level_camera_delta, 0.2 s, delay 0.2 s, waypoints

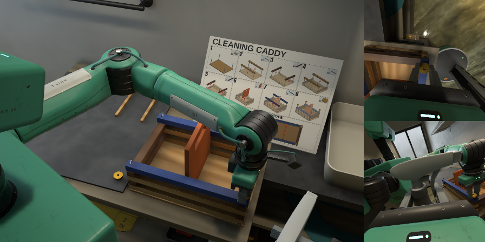R 132 505 262, -83 1 55, 55 17 82, 51. L 140 690 497, 0 100 0, -42 0 -91, 25. Base. Camera 818, -1 67 74, 100 2 0

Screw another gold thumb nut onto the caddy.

R500500500500500500495 L500500500500500500512
